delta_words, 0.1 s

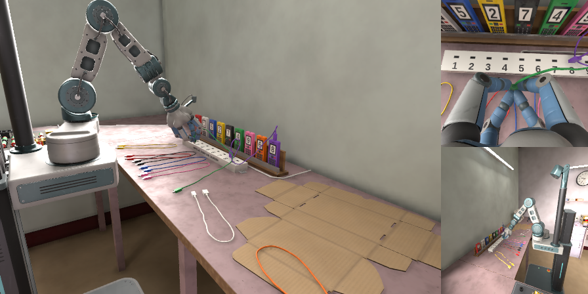R -115 329 1182, 43 85 31, -7 37 -92, 9, tips 0 -20 154, 18 0 155, 0 7 151, -9 0 152. Base. Camera 416, 0 30 95, 100 -1 0

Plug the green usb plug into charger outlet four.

R right 4 down 4 away 30 tipaway 4 cw 1 tipright 6 close 9t500526483i461498469m500469473r532500473
